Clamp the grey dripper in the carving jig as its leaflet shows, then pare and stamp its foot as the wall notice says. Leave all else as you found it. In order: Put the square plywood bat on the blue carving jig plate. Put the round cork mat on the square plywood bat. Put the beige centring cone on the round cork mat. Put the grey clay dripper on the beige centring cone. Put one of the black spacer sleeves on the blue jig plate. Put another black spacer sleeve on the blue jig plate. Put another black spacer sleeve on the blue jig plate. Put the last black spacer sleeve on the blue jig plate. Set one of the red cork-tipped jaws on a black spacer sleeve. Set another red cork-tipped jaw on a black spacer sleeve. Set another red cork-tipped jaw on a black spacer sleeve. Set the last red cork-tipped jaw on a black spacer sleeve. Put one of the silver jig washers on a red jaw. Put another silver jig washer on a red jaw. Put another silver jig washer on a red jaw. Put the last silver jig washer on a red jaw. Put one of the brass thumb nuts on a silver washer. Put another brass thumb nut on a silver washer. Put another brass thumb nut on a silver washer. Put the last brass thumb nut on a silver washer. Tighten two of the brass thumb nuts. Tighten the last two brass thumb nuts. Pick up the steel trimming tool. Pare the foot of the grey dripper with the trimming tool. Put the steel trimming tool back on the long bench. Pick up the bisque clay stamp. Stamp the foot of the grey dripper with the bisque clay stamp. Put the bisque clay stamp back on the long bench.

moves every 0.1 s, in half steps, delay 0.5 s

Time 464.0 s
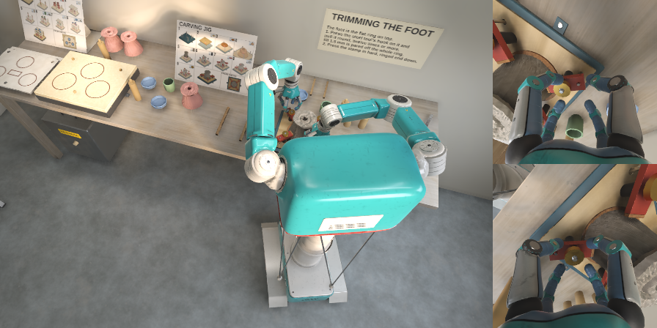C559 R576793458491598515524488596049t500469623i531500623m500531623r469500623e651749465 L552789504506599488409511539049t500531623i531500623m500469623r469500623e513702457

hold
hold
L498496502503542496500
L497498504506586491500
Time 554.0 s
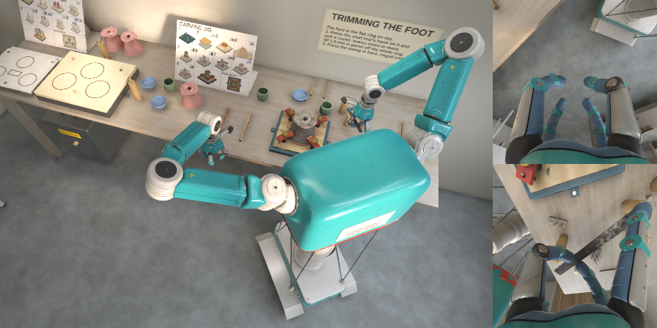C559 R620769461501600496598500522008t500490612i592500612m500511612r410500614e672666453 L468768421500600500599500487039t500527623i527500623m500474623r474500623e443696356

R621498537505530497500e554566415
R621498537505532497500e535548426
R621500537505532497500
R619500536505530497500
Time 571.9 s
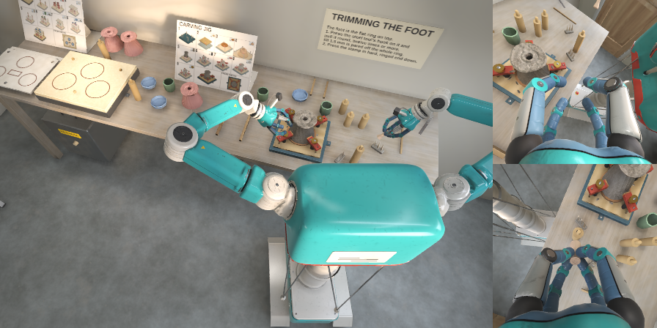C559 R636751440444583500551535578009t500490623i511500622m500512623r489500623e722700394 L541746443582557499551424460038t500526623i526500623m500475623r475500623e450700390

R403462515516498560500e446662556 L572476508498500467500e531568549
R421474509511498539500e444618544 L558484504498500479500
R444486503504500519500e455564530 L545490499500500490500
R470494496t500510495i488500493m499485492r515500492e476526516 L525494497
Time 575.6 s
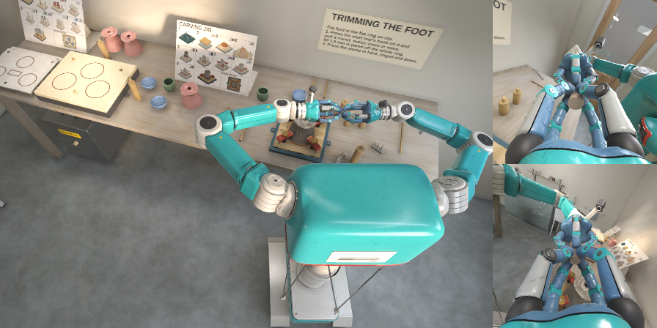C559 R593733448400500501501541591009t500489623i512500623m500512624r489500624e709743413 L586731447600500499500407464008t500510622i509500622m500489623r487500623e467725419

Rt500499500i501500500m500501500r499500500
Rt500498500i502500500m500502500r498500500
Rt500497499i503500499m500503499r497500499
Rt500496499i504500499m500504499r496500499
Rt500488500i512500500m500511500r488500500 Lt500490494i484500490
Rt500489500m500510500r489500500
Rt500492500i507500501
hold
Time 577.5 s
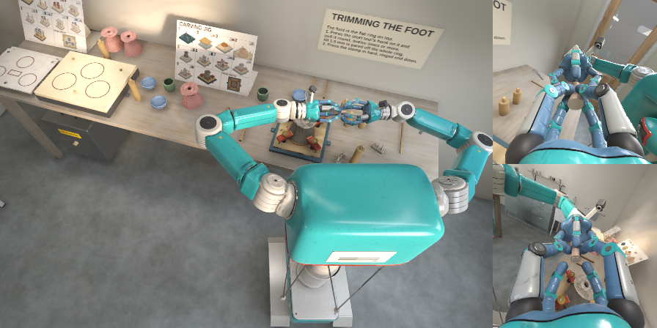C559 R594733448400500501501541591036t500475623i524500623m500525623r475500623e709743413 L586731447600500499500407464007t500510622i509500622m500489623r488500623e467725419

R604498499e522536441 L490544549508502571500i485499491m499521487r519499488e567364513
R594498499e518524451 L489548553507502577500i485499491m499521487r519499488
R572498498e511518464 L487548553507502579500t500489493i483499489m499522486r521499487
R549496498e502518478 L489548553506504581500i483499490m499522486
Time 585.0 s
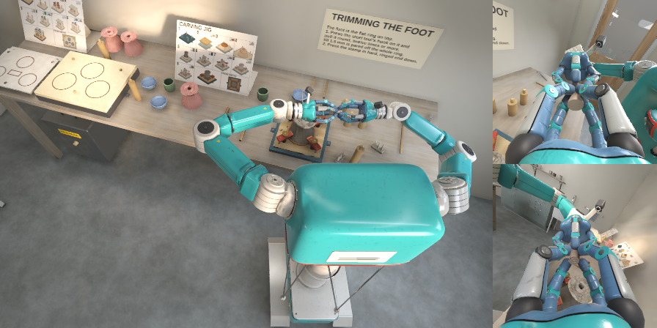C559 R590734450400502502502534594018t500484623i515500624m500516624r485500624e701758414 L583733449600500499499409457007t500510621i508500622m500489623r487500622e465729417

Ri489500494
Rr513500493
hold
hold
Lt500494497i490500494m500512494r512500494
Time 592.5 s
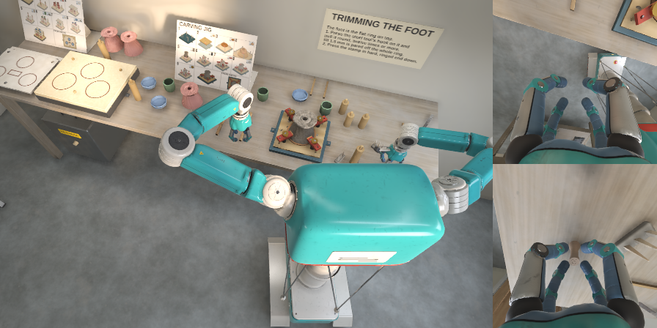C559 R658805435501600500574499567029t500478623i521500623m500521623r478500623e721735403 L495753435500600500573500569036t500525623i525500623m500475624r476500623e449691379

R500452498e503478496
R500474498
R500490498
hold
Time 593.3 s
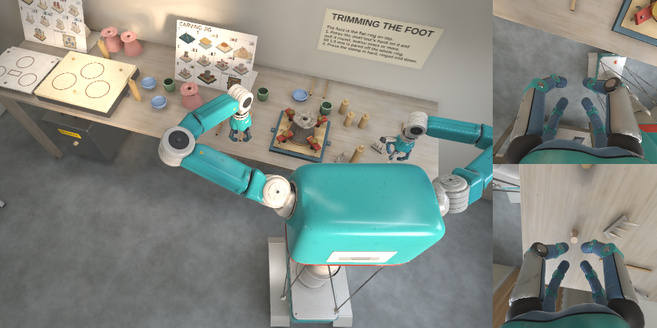C559 R658788435501600500574500567030t500478623i521500623m500521623r478500623e722725402 L495753435500600500573500569036t500525623i525500623m500475623r476500623e449690379

R511428506
R513424509
R511426508
R509438508
R507456506
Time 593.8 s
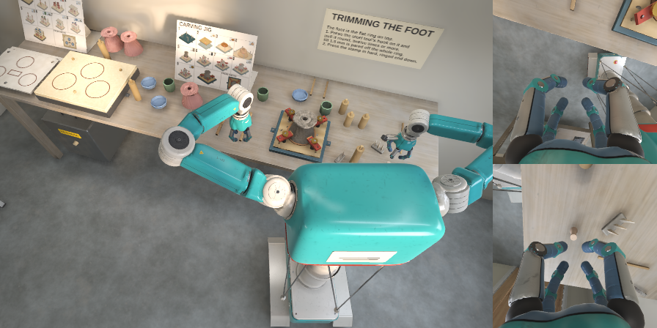C559 R659783436500600500574500568043t500471623i528500623m500528623r472500623e722721401 L495753435500600500573500569036t500525623i525500623m500475623r476500623e449691379

R504476503
R502490500
hold
hold
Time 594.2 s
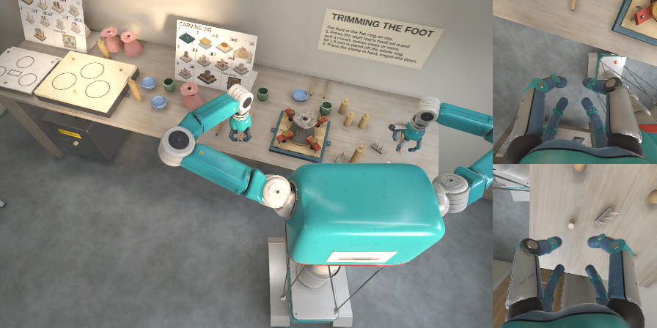C559 R661767438500600500574500568055t500466623i534500623m500534623r466500623e723714399 L495753435500600500573500569036t500525623i525500623m500475624r476500623e449691379

hold
hold
hold
hold
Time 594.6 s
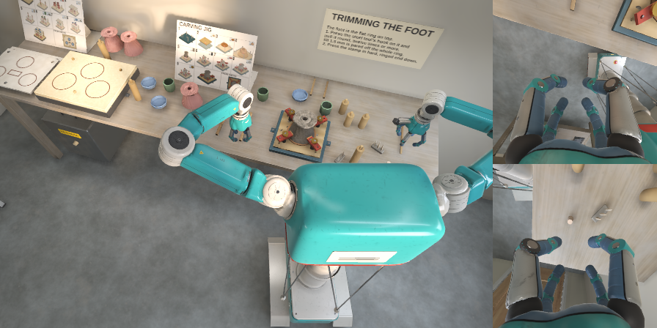C559 R662763439500600500574500568055t500466623i534500623m500534623r466500623e723713399 L495753435500600500573500569036t500525623i525500623m500475624r476500623e449691379

hold
hold
hold
hold
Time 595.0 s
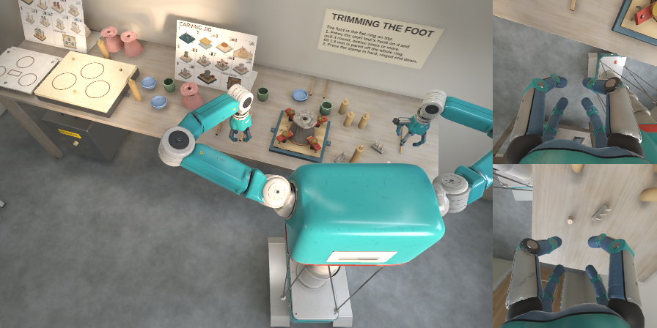C559 R662763439500600500574500568055t500466623i534500623m500534623r466500623e723713399 L495753435500600500573500569036t500525623i525500623m500475624r476500623e449691379

hold
hold
hold
hold
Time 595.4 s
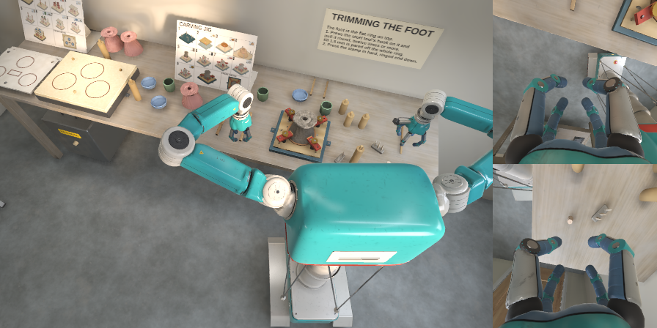C559 R662763439500600500574500568055t500466623i534500623m500534623r466500623e723713399 L495753435500600500573500569036t500525623i525500623m500475624r476500623e449691379

done
